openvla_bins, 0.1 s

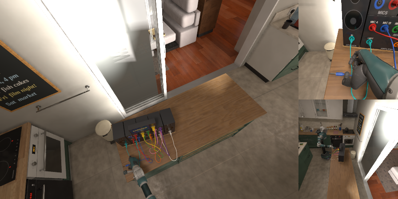R -182 575 1224, -43 51 75, -6 -84 53, 15, tips 17 26 106, 18 68 108, 6 43 74, -10 40 66, -22 40 60. Base. Camera 2213, -14 -52 -84

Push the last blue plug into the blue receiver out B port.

129 131 133 128 128 128 38 128 128 128 128 128 128 128 128 128 128 128 128 128 128 128 128 128 128
